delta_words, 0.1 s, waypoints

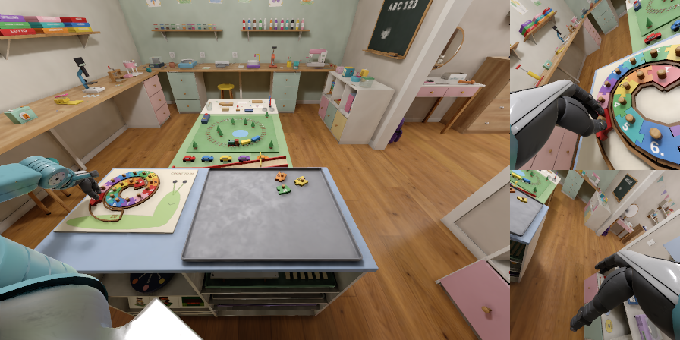R 521 177 -139, 0 100 0, 49 0 87, 96, tips 15 -12 123, 21 106 124, 4 106 125. L -604 487 429, -1 100 1, 59 2 -81, 10, tips 16 -32 125, 24 -57 126, 7 -59 126. Base. Head 29 41. Camera 529, 0 65 76, 100 0 0

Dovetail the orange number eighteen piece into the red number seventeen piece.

R left 1 down 1 near 1 tipaway 0 L right 9 up 16 away 2 tipaway 0 open 14t500506500i500490500m500493500 B500500500
